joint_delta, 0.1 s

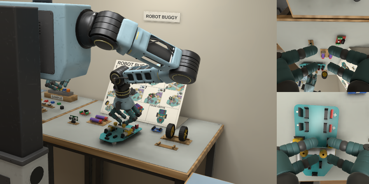R joints 57 50 -94 123 -139 76 -8, 372 -145 64, 24 -1 -97, -2 -100 0, 14, tips 19 -15 109, 19 15 109, -19 15 109, -19 -15 109. L joints 77 70 -98 103 -76 59 24, 439 258 131, 0 -41 -91, 100 0 0, 16, tips 19 16 109, 19 -16 109, -19 -16 109, -19 16 109. Torso joints 780. Base. Camera -739 -737 534, 87 42 -25, 45 -89 4

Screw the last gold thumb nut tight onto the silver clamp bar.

R559536442500563370119500i500500500m500500500r500500501 L499499499499499498499501t500501500i500500500m500499500r500501500 T501 B500500500
